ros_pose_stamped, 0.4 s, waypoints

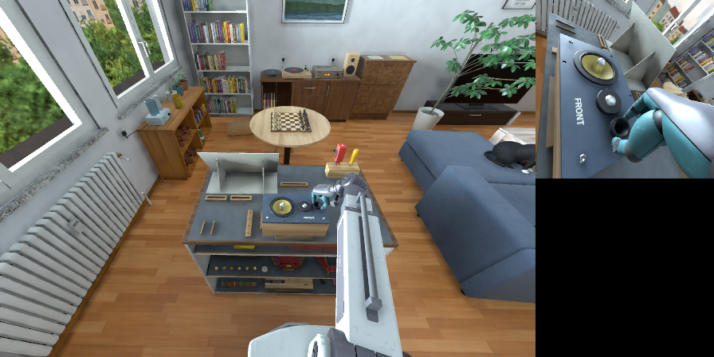R 627 -47 160, 0 -1 -100, 71 70 -1, 12, tips 15 23 122, 15 70 123, 7 32 70, -8 29 64, -17 31 56. Base. Camera 36 173 879, 73 2 -69, 2 -100 0
pose: {position: {x: 0.6272, y: -0.0468, z: 0.1603}, orientation: {x: 0.384, y: 0.923, z: -0.004, w: 0.002}}
gripper: {position: 0.0124}
thumb: {thumb_x: 0.0146, thumb_y: 0.0235, thumb_z: 0.1220}
index: {index_x: 0.0149, index_y: 0.0697, index_z: 0.1230}
middle: {middle_x: 0.0071, middle_y: 0.0321, middle_z: 0.0702}
ring: {ring_x: -0.0076, ring_y: 0.0289, ring_z: 0.0636}
little: {little_x: -0.0170, little_y: 0.0311, little_z: 0.0564}
base: {forward: 0.0000, left: 0.0000, turn_left: 0.000}

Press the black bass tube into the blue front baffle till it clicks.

pose: {position: {x: 0.6270, y: -0.0464, z: 0.1503}, orientation: {x: 0.385, y: 0.923, z: -0.004, w: 0.001}}
gripper: {position: 0.0000}
thumb: {thumb_x: 0.0159, thumb_y: 0.0409, thumb_z: 0.1170}
index: {index_x: 0.0172, index_y: 0.0530, index_z: 0.1201}
middle: {middle_x: 0.0071, middle_y: 0.0320, middle_z: 0.0700}
ring: {ring_x: -0.0078, ring_y: 0.0292, ring_z: 0.0622}
little: {little_x: -0.0165, little_y: 0.0311, little_z: 0.0572}
base: {forward: -0.0001, left: 0.0000, turn_left: 0.000}
